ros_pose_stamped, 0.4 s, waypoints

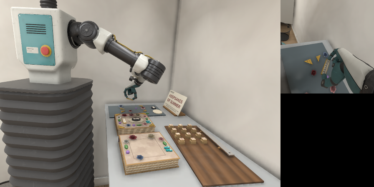R 362 -337 105, 0 1 -100, 61 79 1, 36, tips 15 12 112, 16 81 113, 6 45 63, -10 43 56, -22 41 51. Base. Camera -703 -466 398, 97 5 -23, 6 -100 5
pose: {position: {x: 0.3617, y: -0.3367, z: 0.1047}, orientation: {x: 0.320, y: 0.947, z: 0.004, w: 0.001}}
gripper: {position: 0.0359}
thumb: {thumb_x: 0.0154, thumb_y: 0.0119, thumb_z: 0.1119}
index: {index_x: 0.0161, index_y: 0.0808, index_z: 0.1127}
middle: {middle_x: 0.0063, middle_y: 0.0448, middle_z: 0.0628}
ring: {ring_x: -0.0101, ring_y: 0.0431, ring_z: 0.0561}
little: {little_x: -0.0221, little_y: 0.0413, little_z: 0.0513}
base: {forward: 0.0000, left: 0.0000, turn_left: 0.000}

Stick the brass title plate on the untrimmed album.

pose: {position: {x: 0.3626, y: -0.3368, z: 0.1045}, orientation: {x: 0.320, y: 0.947, z: 0.004, w: 0.001}}
gripper: {position: 0.0209}
thumb: {thumb_x: 0.0162, thumb_y: 0.0289, thumb_z: 0.1087}
index: {index_x: 0.0172, index_y: 0.0641, index_z: 0.1084}
middle: {middle_x: 0.0063, middle_y: 0.0448, middle_z: 0.0627}
ring: {ring_x: -0.0103, ring_y: 0.0424, ring_z: 0.0566}
little: {little_x: -0.0219, little_y: 0.0413, little_z: 0.0513}
base: {forward: -0.0154, left: 0.0002, turn_left: -0.086}
